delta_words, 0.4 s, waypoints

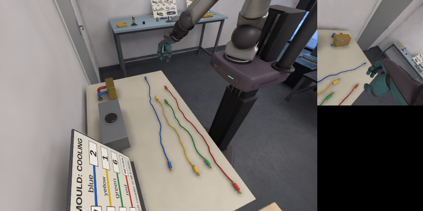R 32 391 777, 1 100 0, -72 1 69, 25, tips 15 27 124, 24 67 125, 6 66 125, -10 40 66, -21 39 60. Base. Camera 648, -1 70 71, 100 1 0

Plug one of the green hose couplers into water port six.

R right 6 down 42 near 31 cw 29 open 1t500500500i500500500m500500500r500500499l500500500 B500500500
